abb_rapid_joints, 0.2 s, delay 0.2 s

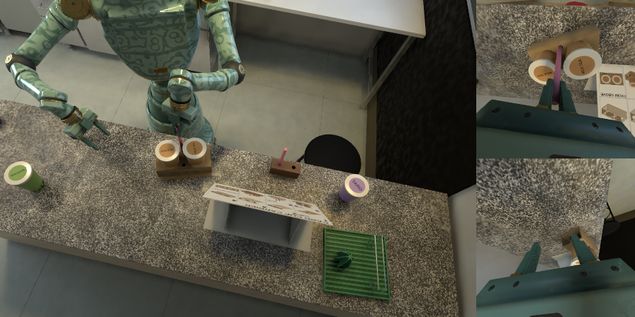R joints 44 57 -38 111 102 -87 9, 484 -243 1017, 30 44 -85, -82 57 0, 61. L joints 63 13 -45 96 97 -134 71, 530 47 1076, 29 -20 -93, 56 83 0, 12. Torso joints 385. Base. Camera 1121 109 2052, -42 13 -90, 19 98 5
T_ROB_R: MoveAbsJ [44.0,56.6,-38.1,111.0,102.1,-87.0,9.2], vmax, fine, tool0;
T_ROB_R: g_MoveTo 60.5;
T_ROB_L: MoveAbsJ [63.2,12.6,-45.2,96.0,96.7,-133.7,71.2], vmax, fine, tool0;
T_ROB_L: g_MoveTo 12.2;
Set_torso [385.0];
Set_base [0.0,0.0,0.0];

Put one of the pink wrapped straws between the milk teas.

T_ROB_L: MoveAbsJ [62.7,12.6,-45.1,96.1,96.0,-133.3,70.7], vmax, fine, tool0;
T_ROB_L: g_MoveTo 8.5;
Set_base [-0.1,0.0,0.0];
